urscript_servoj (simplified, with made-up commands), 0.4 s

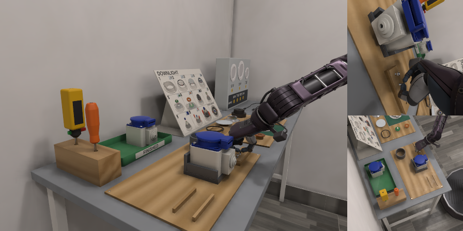R joints 107 46 -124 117 42 -52 50, 528 -149 26, 25 -33 -91, 80 60 0, 0, tips 15 29 91, 16 45 92, 5 36 56, -8 34 50, -18 34 45. Torso joints 547. Base. Camera 131 372 283, 80 -56 -23, -57 -82 0
servoj([1.8626, 0.7965, -2.1667, 2.0476, 0.7284, -0.9080, 0.8692])
rq_move(255)
set_thumb([0.015, 0.029, 0.091])
set_index([0.016, 0.045, 0.092])
set_middle([0.005, 0.036, 0.056])
set_ring([-0.008, 0.034, 0.050])
set_little([-0.018, 0.034, 0.045])
set_torso([0.547])
set_base([0.000, 0.000, 0.0000])

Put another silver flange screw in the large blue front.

servoj([2.0221, 0.7700, -2.1458, 2.0916, 0.9094, -0.9685, 0.8129])
set_thumb([0.015, 0.032, 0.089])
set_index([0.017, 0.042, 0.090])
